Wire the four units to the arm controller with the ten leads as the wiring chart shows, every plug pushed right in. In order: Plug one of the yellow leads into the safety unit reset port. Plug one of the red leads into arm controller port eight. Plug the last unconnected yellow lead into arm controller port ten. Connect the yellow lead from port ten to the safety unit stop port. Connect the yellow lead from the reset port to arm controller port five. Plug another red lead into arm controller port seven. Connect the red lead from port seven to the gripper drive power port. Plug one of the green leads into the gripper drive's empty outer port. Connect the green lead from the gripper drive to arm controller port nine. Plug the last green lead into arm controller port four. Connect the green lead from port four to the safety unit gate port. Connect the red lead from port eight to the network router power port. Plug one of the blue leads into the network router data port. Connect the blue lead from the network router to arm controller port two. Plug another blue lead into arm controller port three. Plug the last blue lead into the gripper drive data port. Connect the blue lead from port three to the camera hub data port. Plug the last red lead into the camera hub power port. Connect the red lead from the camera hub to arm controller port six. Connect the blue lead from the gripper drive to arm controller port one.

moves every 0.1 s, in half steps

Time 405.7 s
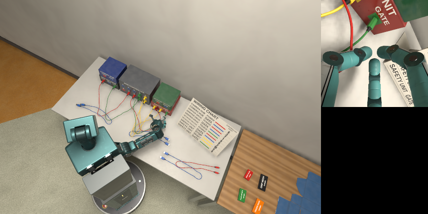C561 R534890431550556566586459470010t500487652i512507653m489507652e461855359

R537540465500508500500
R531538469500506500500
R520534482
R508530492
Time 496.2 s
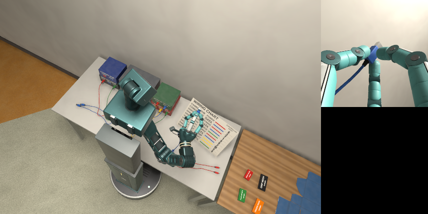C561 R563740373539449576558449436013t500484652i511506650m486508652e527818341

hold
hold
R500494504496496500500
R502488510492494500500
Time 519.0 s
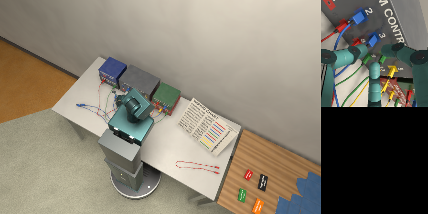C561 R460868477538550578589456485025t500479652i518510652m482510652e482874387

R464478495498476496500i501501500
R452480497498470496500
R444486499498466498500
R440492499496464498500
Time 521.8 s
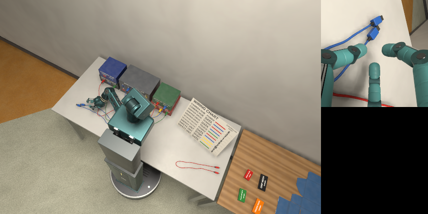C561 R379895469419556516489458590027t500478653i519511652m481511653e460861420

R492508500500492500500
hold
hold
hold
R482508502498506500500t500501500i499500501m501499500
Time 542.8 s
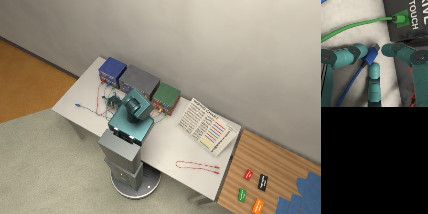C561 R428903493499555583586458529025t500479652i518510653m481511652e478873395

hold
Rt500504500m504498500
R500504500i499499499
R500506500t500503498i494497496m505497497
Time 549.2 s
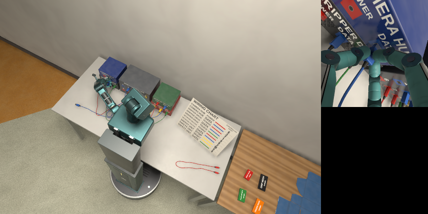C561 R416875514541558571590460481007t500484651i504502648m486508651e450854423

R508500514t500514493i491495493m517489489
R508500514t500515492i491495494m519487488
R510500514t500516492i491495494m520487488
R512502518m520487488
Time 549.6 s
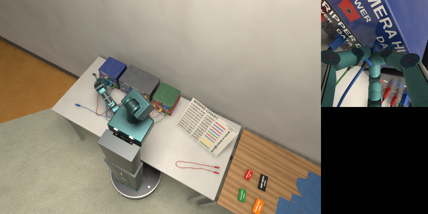C561 R416875515541558571590460481005t500485651i501501646m487508651e450854424

R512502520m520487488
R512502518m520487488
Ri493496496m519487488
Ri494497496m519487487
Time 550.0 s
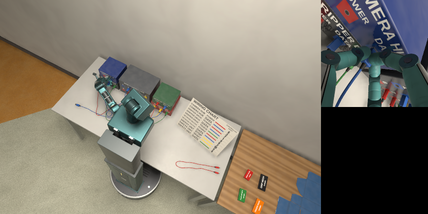C561 R417875516541558570590460481004t500485651i499500644m487508651e450853424

Rm519486488
Rt500515493i497498498m517487489
R506502510t500512494i499499500m515489491
R502502506t500509496i500500501m510492494
R502502504t500503499m504497498
Rt500499500i500500499m499500500
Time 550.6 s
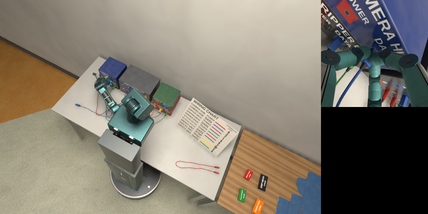C561 R417875516541558570590460481005t500484652i500500645m486508651e450853424

Rt500499500i501500499
Rt500499500i502501500m499500500
hold
R498500498502500498500
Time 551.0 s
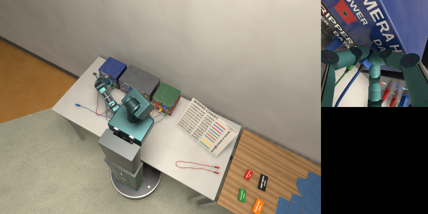C561 R417875517541558570589460481007t500482652i501500645m485509652e450853424

R494502490510498494500t500500499
R492504482518498492500
R490504480520496490500
R492506480522496488500t500498501i512507508m501499501
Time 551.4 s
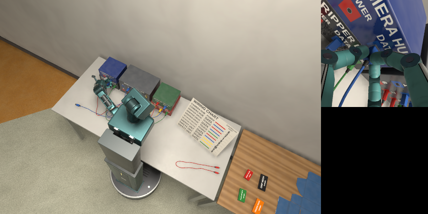C561 R416875514543548577587457478009t500482651i501501645m484509652e450856419

R492510482522496488500t500499501i510506507m501500500
R492514482518496490500t500503499i504502503m505497498
R496510490510498494500t500508497i494497497m509495495
R498504496t500501501i503502501m500500501
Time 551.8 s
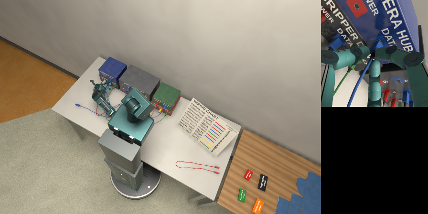C561 R414877511544535583585453475012t500483651i509505651m487508651e451860414

Rt500497502i504502502m498501502
Rt500500501i499500500m501500500
Rt500506497i491495496m507496496
Rt500502500i500500501m500500501
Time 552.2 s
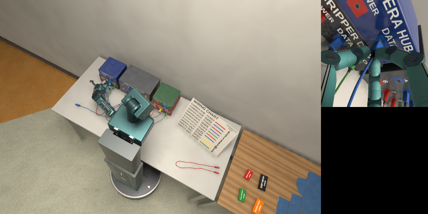C561 R414877511544534583585453474006t500485651i507504650m490506650e451860414

Rt500503501i502501502m500500502
Rt500498501m497502502
Rt500503499i496497498m504498498
Rt500507497i490494495m509495495
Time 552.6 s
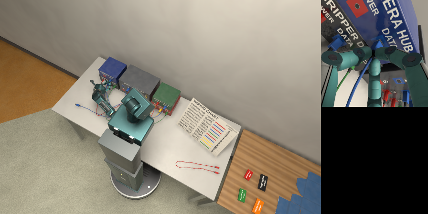C561 R414877511544534583585453474007t500486652i508505652m489506651e451860414

Rt500508497i490494495m510494495
Rt500504499i495497498m505497498
hold
R502500500t500504498i494497497m506497497
R502498502t500505498
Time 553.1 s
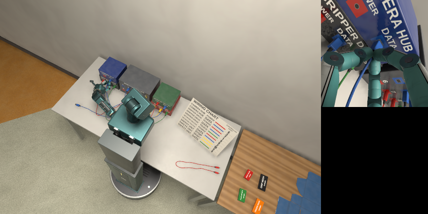C561 R414877511544534583585453474002t500488652i505503651m491505651e451860414

R502496502
hold
R502498504t500505497i493496496m507496496
R504500508
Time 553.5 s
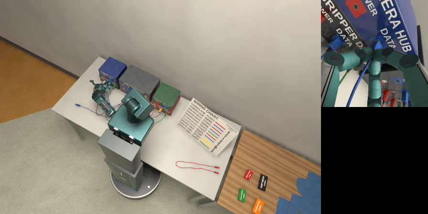C561 R414877511544534583585453474002t500489652i505503651m491505651e451860414

R506500512t500506497i492496496m509495496
R510500516t500504499i496497498m505497498
R512502520
R513502524
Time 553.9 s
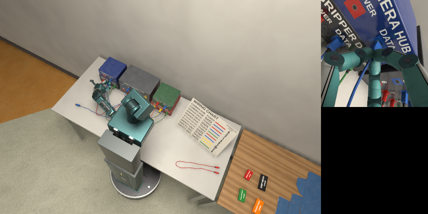C561 R415876511544535583585453475001t500489652i504503651m491505651e451859414

R513500524t500504498
R510500522
hold
R510502522
hold
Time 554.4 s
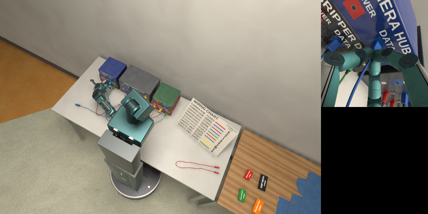C561 R415876512544535583585453475001t500489652i504502650m490506651e451859415

R510502520
R506502512
R502500506
R502500504t500501499i500500499m503498499
Rt500497500i506503501m498501500
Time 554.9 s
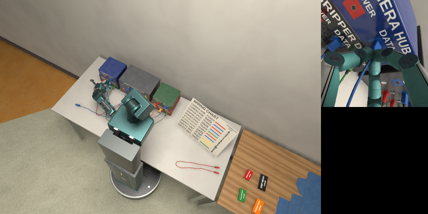C561 R415876512544535583585453474001t500489652i504502650m490506651e451859414

Rt500494501i510506502m495503501
R502500506i510506502m494503502
Rt500496501m494503502
R498500500t500498500
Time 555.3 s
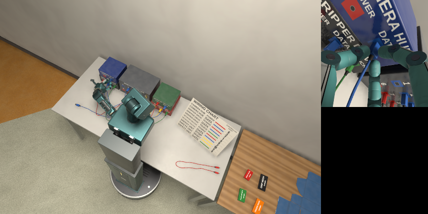C561 R415877513544535583585453474017t500483653i514508652m485508652e451859415

R496492492t500496500i504502500m496502500
R492484486
R490474480492500504500
R489468474484500508500
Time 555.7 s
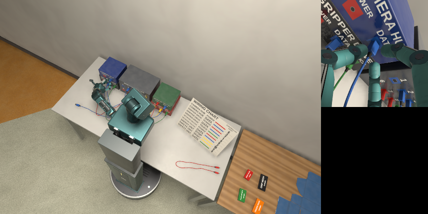C561 R414873510544537582585454475024t500479653i517510652m482510652e450859414

R487470474482500510500
R490474478486500508500
R492480484488500504500
R494486490492500504500
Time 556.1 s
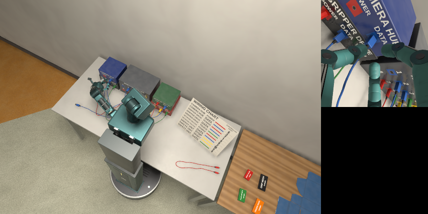C561 R411868505541548578588456481025t500479653i518510652m482511653e448857415

R496492494496502502500
hold
hold
hold
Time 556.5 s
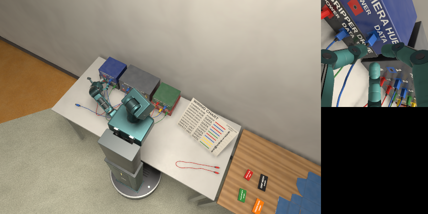C561 R411867504541550576588457481025t500479653i518510652m482511653e447857416

R500498502498502498500
R498496500498506494500
R496494500496510490500
R496488498496512488500
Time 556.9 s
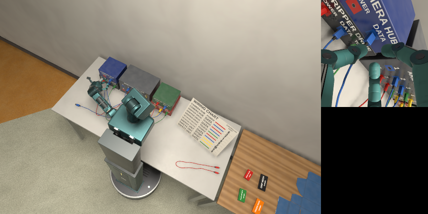C561 R410866504546549574585453478025t500479653i518510652m482511653e445854417

R506474490498520488500
R522462482502526492500
R554458477506522504500
R585462474510516516500
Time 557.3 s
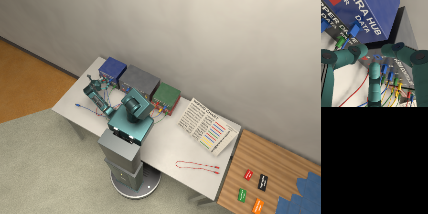C561 R416859501559547566579450465025t500479653i518510652m482511653e442852418

R603468472512510520500
R605470472512506518500
R603472474510506512500
R601474476510510506500
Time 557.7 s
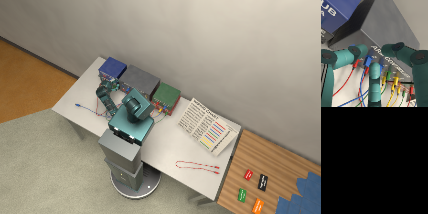C561 R438853495556549567583464457025t500479653i518510652m482511653e455862413

R600476478508514500500
R602478482504518494500
R604482488500524488500
R600484492498528484500
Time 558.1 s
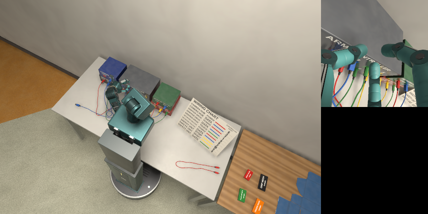C561 R457848491563546563577465448025t500479653i518510652m482511653e462865412

R592484496498530482500
R586484498496532480500
R584484500496534480500
R582484500498534482500
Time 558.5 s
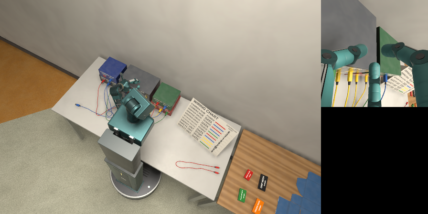C561 R478845489581537545558454433025t500479653i518510652m482511653e465864416

R588482500502534482500
R594480498502532484500
R600480494504530486500
R602482490506528486500
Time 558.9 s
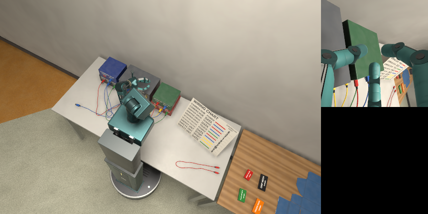C561 R501840488595525521531448420025t500479653i518510652m482511653e470863420

R602486486508524488500
R604486482508520492500
R604488478510516494500
R601492474510514496500
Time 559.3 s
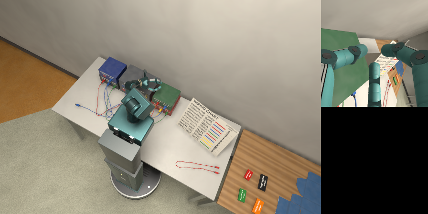C561 R524837484598518506514452413025t500479653i518510652m482511653e479865420

R599494468512512498500
R599494464512510500500
R597492458512508502500
R595492452514506502500
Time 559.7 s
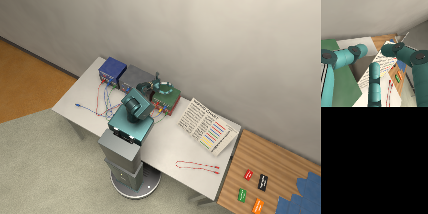C561 R543835477599517500507459409025t500479653i518510652m482511653e488867416

R593492448514504502500
R591492444514502504500
R589488440516502504500
R587488436516500504500
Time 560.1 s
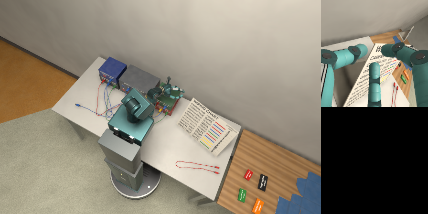C561 R566833464598520499505470405025t500479653i518510652m482511653e497869410

R583486434516498506500
R578484430516496506500
R578482428514496506500
R578482428510494506500
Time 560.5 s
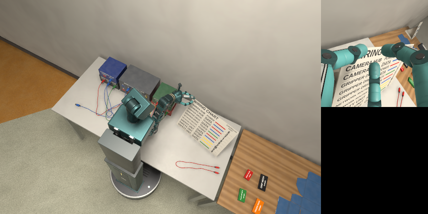C561 R584830449597524504509482402025t500479653i518510652m482511653e507869403

R576482426506490506500
R576486424502488506500
R574490422498488508500
R570496418494490510500
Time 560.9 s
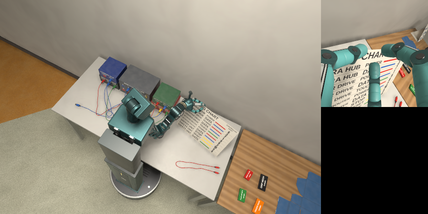C561 R600827433595529513518485403025t500479653i518510652m482511653e521866396

R566500415492490510500
R560506413490490512500
R552512409488494514500
R546516405488496516500
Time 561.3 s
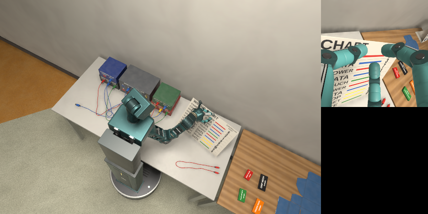C561 R613829414591538516526480405025t500479653i518510652m482511653e533861385

R540522403490500516500
R536530403492502516500
R528538407492506516500
R520544408492510516500
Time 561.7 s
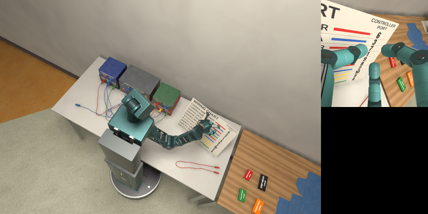C561 R620834395586548514528477407025t500479653i518510652m482511653e539857374

R514554414494514514500
R508562418494518512500
R502570424494522508500
R498576428494524506500
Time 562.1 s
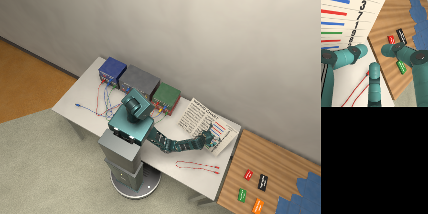C561 R623849374582558500518475405025t500479653i518510652m482511653e535859368

R492580432492524502500
R489580434490522500500
R487582434488522498500
R487582434486520496500
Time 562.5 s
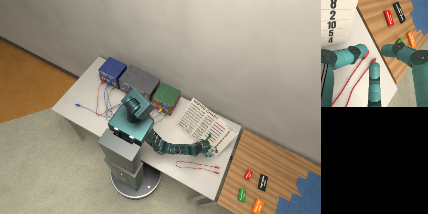C561 R621866359580558483502469405025t500479653i518510652m482511653e524865368

R491584436484516496500
R495582438486510498500
R503580442490504500500
R509570448492502502500
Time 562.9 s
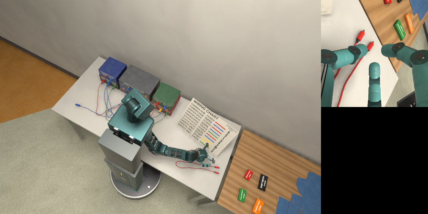C561 R620884345579554471494460409025t500479653i518510652m482511653e516869368

R509554462496500504500
R507536474498498504500
R508524482500498502500
R506516486502498502500
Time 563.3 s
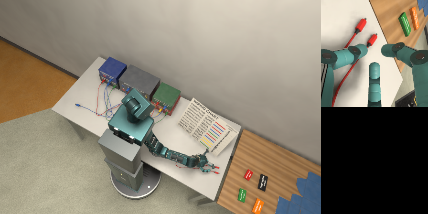C561 R622894338578555471496458409025t500479653i518510652m482511653e518868366

R502508494
hold
hold
R518506494498498500500
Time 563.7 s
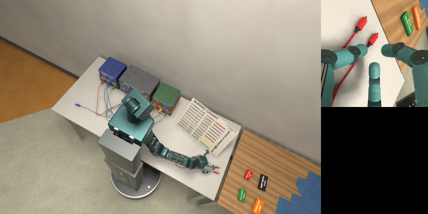C561 R622895337578556472497459409025t500479653i518510652m482511653e518867365

R538516483498496500500
R548520479500496500500
R548520479500496500500
R536520483500496500500
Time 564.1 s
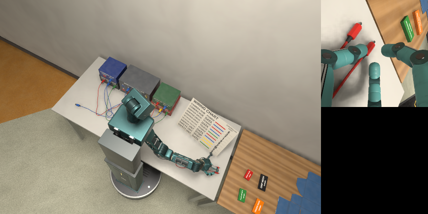C561 R630898334579556473499458409025t500479653i518510652m482511653e527862361

R520520490
R510522496
R508520498
R504512500
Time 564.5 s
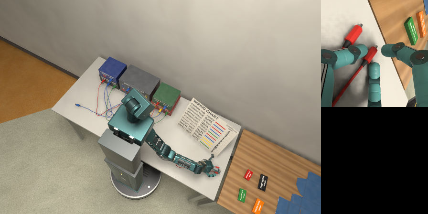C561 R635903332579556474500458409025t500480652i518510652m482511653e530860359

R500506500
hold
hold
Rt500504500i496498500m504498500
hold
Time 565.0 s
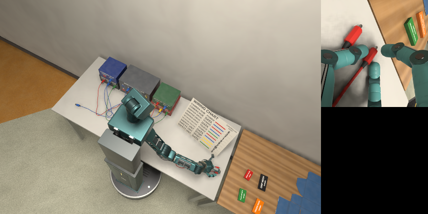C561 R635903332579556474500458409021t500482652i517510652m483510652e530860359

Rt500504500m504498500
R500504500t500504500i496498500m504498500
R500504500t500502500i497498499m503498499
R500506500t500505497i493496496m507496496
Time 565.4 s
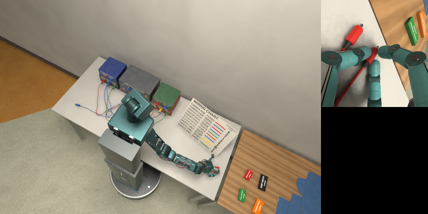C561 R635904332579556474500458409013t500485652i512507652m486508652e530860359

Rt500507496i490494494m511494494
R500506500t500507496
Rt500508497
Rt500507497
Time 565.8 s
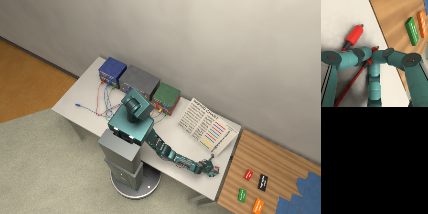C561 R635904332579556474500458409005t500486651i504502647m487507651e531860359

R498498502
R496486502
R496474502t500506497i501501501m508495496
R496472502t500503499i505503503m505497498
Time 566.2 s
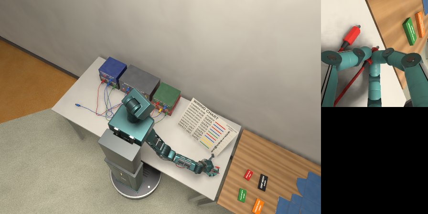C561 R635901332579556474500458409005t500486651i503502647m487507652e530860360

R496472502t500502499i506503503m503498498
R496474502
R496480502
hold
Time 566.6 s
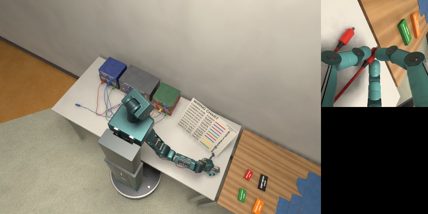C561 R634896333579556474500458409010t500485652i509505650m487508651e529861360

R500498500
hold
hold
hold
R500494500500500494500
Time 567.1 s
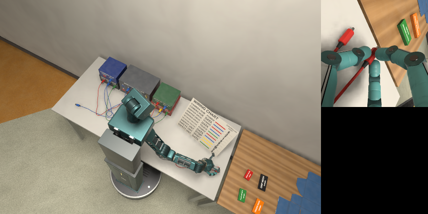C561 R634896333579556474500458409010t500485652i509505650m487508651e529861360

R500484500498498488500
R498476500496498480500
R498468502495496472500
R498460504495494468500
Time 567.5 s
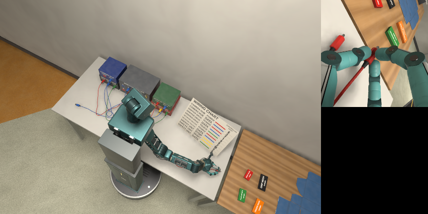C561 R634890333588541475495456410010t500485652i509505650m487508651e525864361

R500452506493494464500
R498448506493492464500
R494444506493492464500
R492440508493492464500
